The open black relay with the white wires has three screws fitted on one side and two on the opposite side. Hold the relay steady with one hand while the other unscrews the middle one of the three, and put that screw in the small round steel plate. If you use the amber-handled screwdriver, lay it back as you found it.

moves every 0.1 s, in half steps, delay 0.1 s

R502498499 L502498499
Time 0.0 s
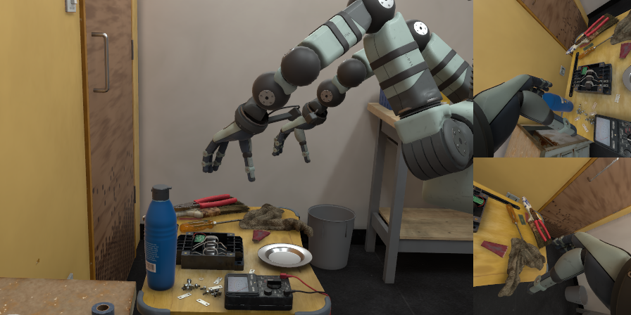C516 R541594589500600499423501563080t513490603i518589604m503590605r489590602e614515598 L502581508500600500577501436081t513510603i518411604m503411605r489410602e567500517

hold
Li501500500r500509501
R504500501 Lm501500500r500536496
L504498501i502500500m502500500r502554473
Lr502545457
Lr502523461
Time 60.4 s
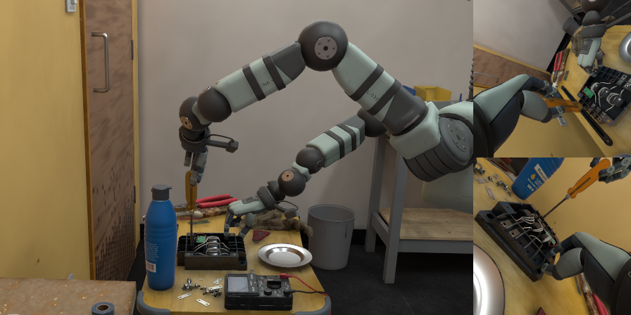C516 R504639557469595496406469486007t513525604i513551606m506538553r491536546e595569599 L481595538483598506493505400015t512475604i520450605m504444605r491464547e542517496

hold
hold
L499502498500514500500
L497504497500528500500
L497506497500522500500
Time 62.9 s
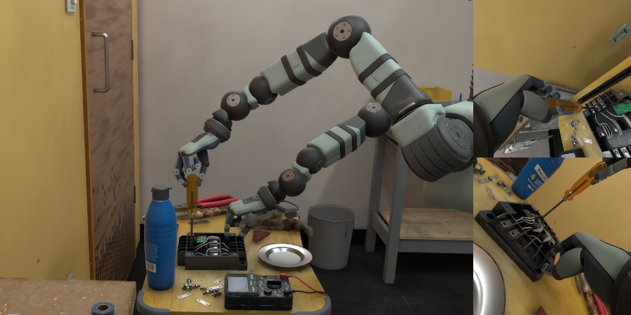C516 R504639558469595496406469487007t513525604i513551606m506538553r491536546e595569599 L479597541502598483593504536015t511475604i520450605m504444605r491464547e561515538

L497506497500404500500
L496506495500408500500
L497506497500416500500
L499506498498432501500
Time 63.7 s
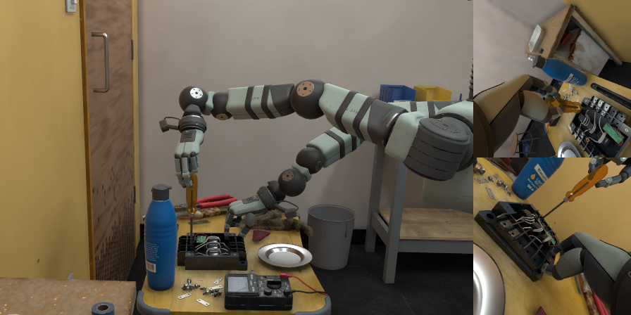C516 R504639558469595496406469486007t513525604i513551606m506538553r491536546e595569599 L477597540516598493517504598015t511475604i520450605m504444605r491464547e545549546

L504480499500502500500
L504482501500518500500
L504488501500538500500
L507490502500564500500
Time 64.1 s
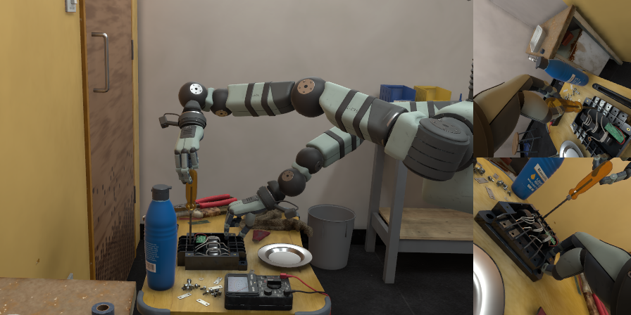C516 R504639558469595496406469486007t513525604i513551606m506538553r491536546e595569599 L477595540516598492521504598016t512476604i520450605m506444605r491464547e546546546

L509494502500586500500
L511496503500604500500e558372463
L513498503501614502500
L515500500501618502500
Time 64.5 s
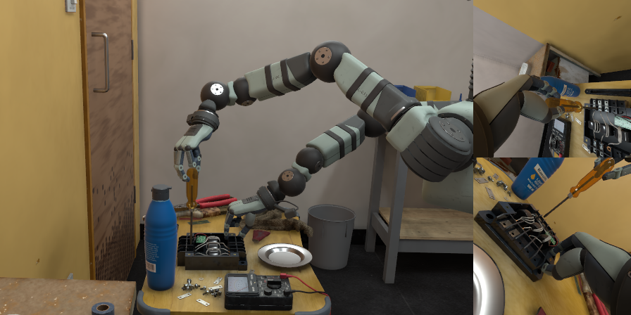C516 R504639558469595495406469486007t513525604i513551606m506538553r491536546e595569599 L478594541510598484571504571016t512476604i520450605m506444605r491464547e556524543

L512500499502618499500
L509500495502616499500
L509500493502616499500
L508500492502618499500
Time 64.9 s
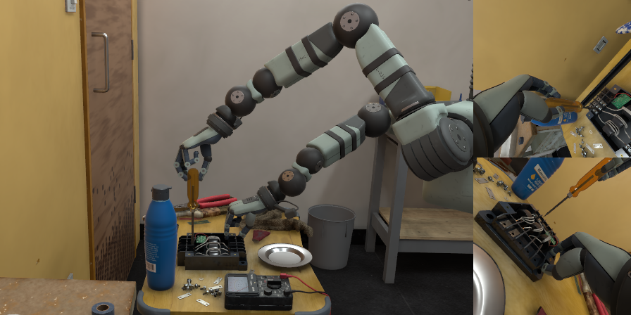C516 R504639558469595495406469487007t513525604i513551606m506538553r491536546e595569599 L480594541495598483600504494016t512476604i520450605m506444605r491464547e563507528

L506498492502618499500
L502498491502618501500
L499500490501618502500
L499502488500610500500
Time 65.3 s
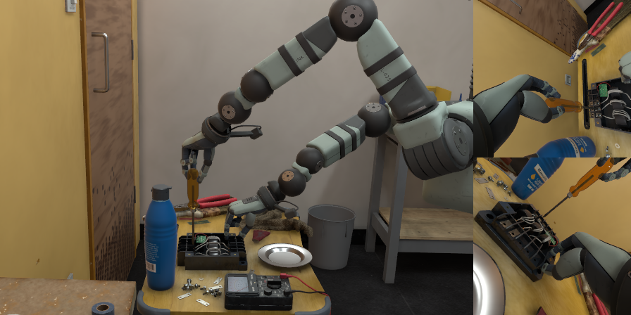C516 R504639557469595496406469487007t513525604i513551606m506538553r491536546e595569599 L481593540484598494562505422016t512476604i520450605m506444605r491464547e555504505

L499502490500602500500
L497502490500582500500
L498504492500560500500
L501506496500532500500
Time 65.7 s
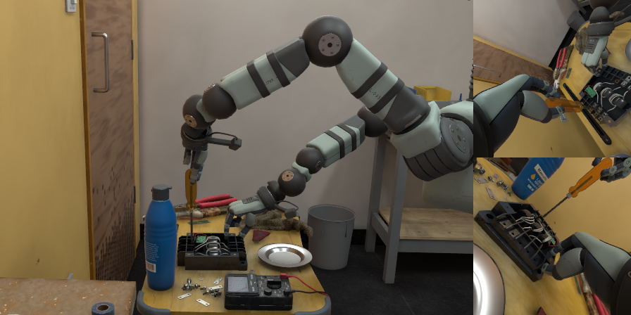C516 R504639557469595496406469486007t513525604i513551606m506538553r491536546e595569599 L480594538483598506495505400016t512476604i520450605m506444605r491464547e542516494

L504508499500512500500
hold
L502500501
Lt502482494
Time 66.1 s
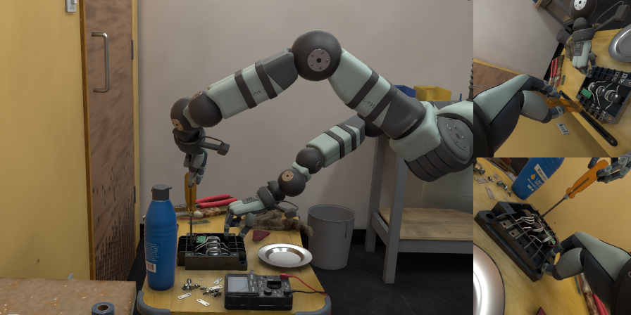C516 R504639557469595495406469486007t513525604i513551606m506538553r491536546e595569599 L480595538484598508480505402016t512476604i520450605m506444605r491464547e539521492

hold
L502498501500498500500
L501500504500490500500
L499500504500480500500
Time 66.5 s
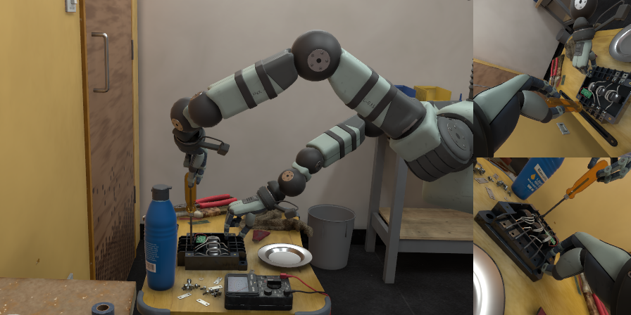C516 R504639557469595495406469486007t513525604i513551606m506538553r491536546e595569599 L480595538484598508480505402016t513476604i520449605m506444605r491464547e539521492

L501502504498484501500
L502504501
L502508501
L502510499500498500500
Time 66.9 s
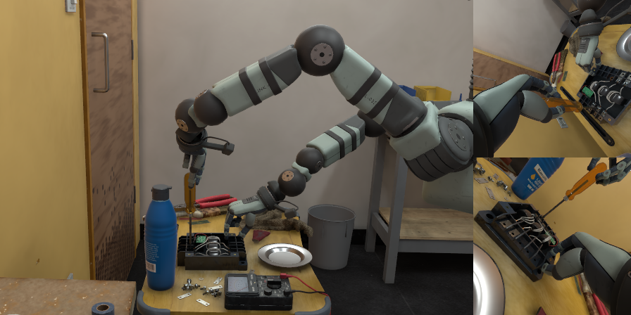C516 R504639558469595495406469486007t513525604i513551606m506538553r491536546e595569599 L480596539483598506490504401016t513476604i520449605m506444605r491464547e540519494

L504508501500486500500
L504508501500470500500
L503506503500450500500
L503506503499434498500
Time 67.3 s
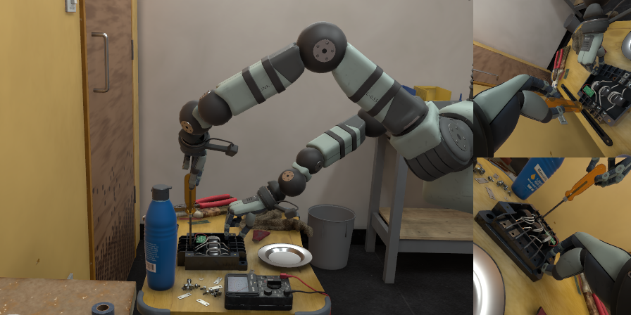C516 R504639558469595496406469487007t513525604i513551606m506538553r491536546e595569599 L480597539482598505500505400016t512476604i520450605m506445605r491464547e542517495

L503506503499420498500
L502506501498410501500
L502506501498406501500
L501506504498406501500
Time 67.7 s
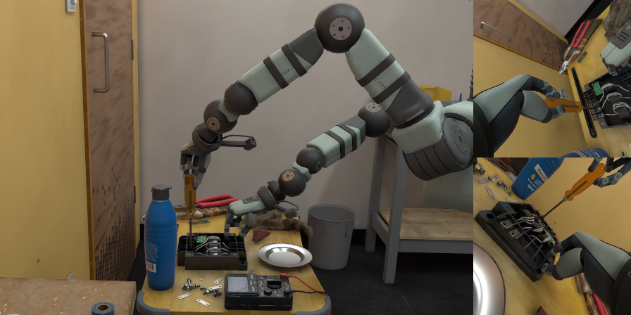C516 R504639558469595496406469487007t513525604i513551606m506538553r491536546e595569599 L480597539483598496551505414016t512476604i520450605m506445605r491464547e551508503

L499506504498406501500
L499506502500404500500
Rt504520493 L499506502500404500500
L499506502500404500500
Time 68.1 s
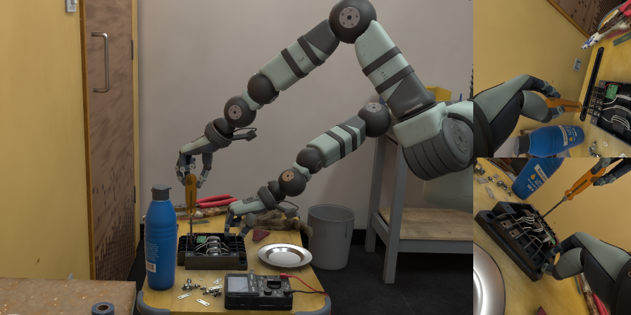C516 R504639558469595495406469487007t513525604i513551606m506538553r491536546e595569599 L480597540489598486593505464016t512476604i520450605m506445605r491464547e559505520

L497506503498404501500
L496506501498404501500
L498506501498404501500
L498504499500404500500
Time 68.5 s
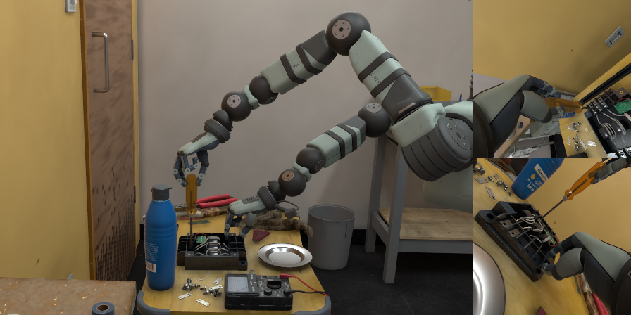C516 R504639558469595496406469486007t513525604i513551606m506538553r491536546e595569599 L479597540501598482595505530016t512476604i520450605m506445605r491464547e560514535

L497504497500404500500
L499506496500406500500
L499506498500410500500
L500506500500416500500
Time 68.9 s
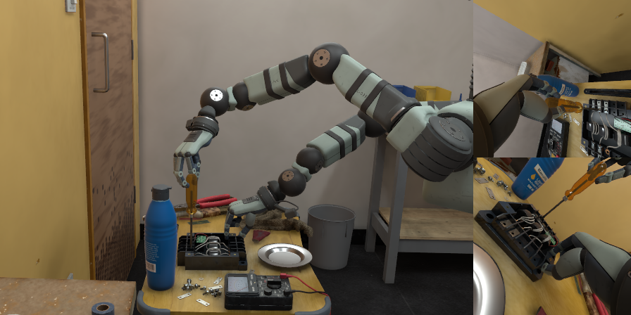C516 R504639558469595496406469486007t513525604i513551606m506538553r491536546e595569599 L478597540512598487556504583016t512476604i520450605m506444605r491464547e553531545

L502506501500432500500
L506504498498452499500
L505498496498474499500
L504492499
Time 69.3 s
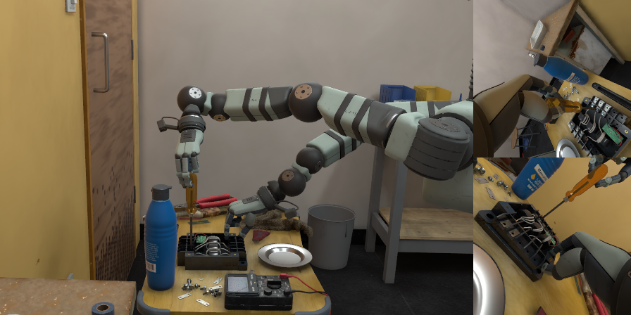C516 R504639558469595496406469486007t513525604i513551606m506538553r491536546e595569599 L477597540516598494511504599016t512476604i520450605m506445605r491464547e544551544

L504486501
L504482501502502499500
L504482501502518499500
L504486501500538500500
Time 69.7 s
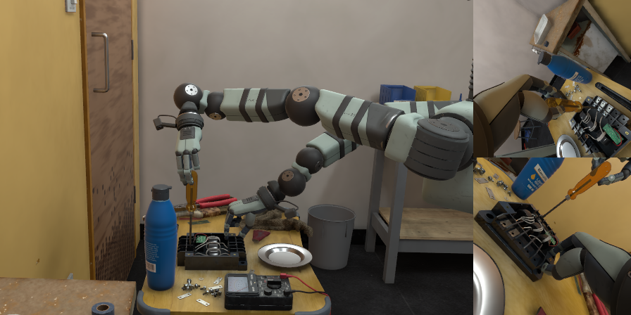C516 R504639558469595495406469486007t513525604i513551606m506538553r491536546e595569599 L478595540517598494507505600016t513476604i520449605m506445605r491464547e543552544

L506490500501562502500
L508496500500580500500
R502504501500500500500 L508496500498596501500e551370469
L507498502498604501500
